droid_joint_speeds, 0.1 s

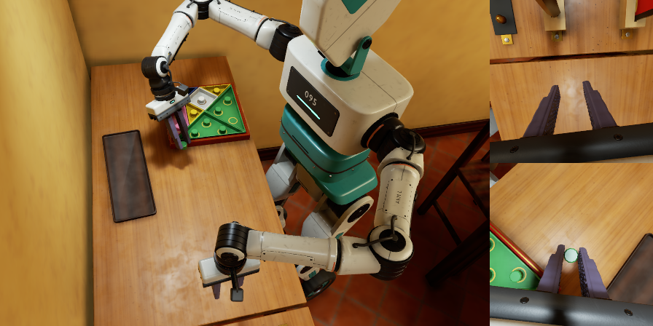R joints 101 64 -109 105 -65 72 108, 413 -237 110, -10 39 -92, 96 28 1, 23. L joints 97 40 -100 81 -84 86 -64, 540 250 118, 0 0 -100, 97 -24 0, 40. Torso joints 366. Base. Camera 763 540 1096, -38 -49 -79, -84 53 8

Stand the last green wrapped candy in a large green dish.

[0.01, 0.46, 0.06, 0.54, -0.06, 0.42, -0.71, 1.00, 0.00, 0.00, 0.00, 0.00, 0.00, 0.00, 0.00, 0.69, 0.000, 0.000, 0.000, 0.00]
